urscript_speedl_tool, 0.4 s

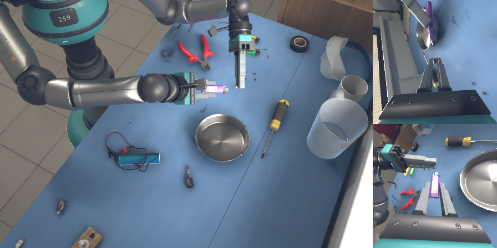R 64 790 582, 63 63 45, 1 57 -82, 23. L 151 810 613, 1 56 -83, -25 80 54, 10. Camera 885, -1 86 51, 100 1 0

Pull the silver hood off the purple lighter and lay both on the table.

speedl(in_tool([-0.001, 0.001, -0.001, -0.01, 0.00, -0.01]), a=5) # right
rq_move(254) # right
speedl(in_tool([-0.007, 0.001, -0.001, -0.01, -0.01, -0.03]), a=5) # left
rq_move(254) # left
